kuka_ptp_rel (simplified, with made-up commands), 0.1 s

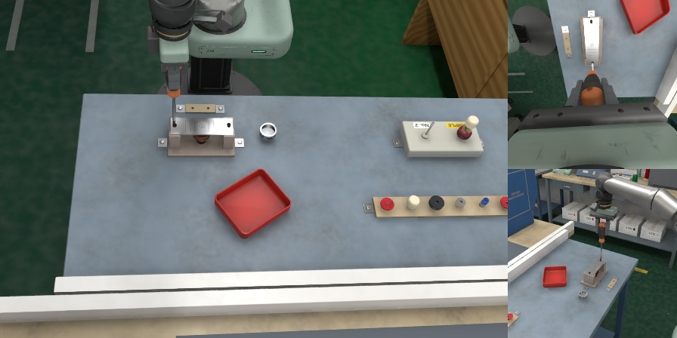R joints 2 21 -17 67 6 92 69, 554 -121 232, 0 -1 -100, 100 6 0, 33. Torso joints 351. Base. Camera 1269 -106 1067, -51 13 -85, 7 99 10

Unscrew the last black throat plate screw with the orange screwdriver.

PTP_REL {A1 -1.07, A2 0.12, A3 -1.92, A4 -0.08, A5 1.13, A6 0.15, A7 11.60}
GRIP(0.1)
